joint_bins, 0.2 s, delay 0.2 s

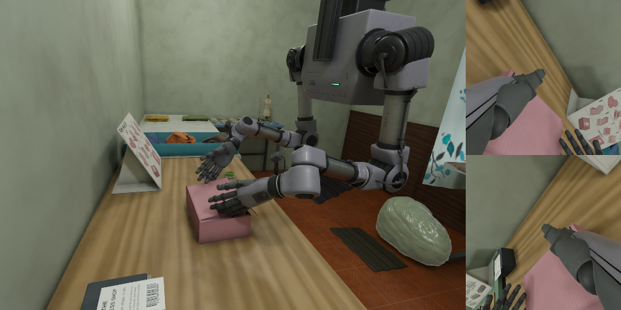R joints -16 -3 123 50 -66 62, 408 -71 956, 12 99 -6, 80 -13 -59, 30, tips 56 104 75, 30 143 97, 5 154 102, -19 139 104, -45 124 83. L joints -16 -1 123 52 -65 62, 409 77 957, 11 -99 -5, -80 -12 58, 30, tips 56 -104 75, 30 -144 97, 5 -153 102, -20 -142 100, -45 -124 83. Torso joints 678. Base. Camera 649 722 1256, -32 -90 -31, -95 31 6

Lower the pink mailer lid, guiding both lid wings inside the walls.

128 145 131 138 134 137 79 128 128 128 128 128 128 128 128 128 128 130 125 128 129 128 128 144 131 138 134 136 79 128 128 128 128 128 128 128 128 128 128 128 128 128 128 128 128 128 128 128
